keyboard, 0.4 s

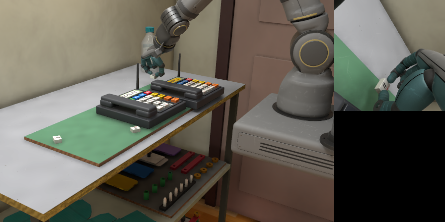R -27 335 1175, 18 96 21, -75 0 66, 7, tips 15 24 91, 15 52 92, 6 37 57. Base. Camera 1094, 1 36 93, 100 -4 0

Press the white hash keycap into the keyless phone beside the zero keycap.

> d19 r21 s82 e31 x7 thumb 0 0 1 middle 0 0 -3
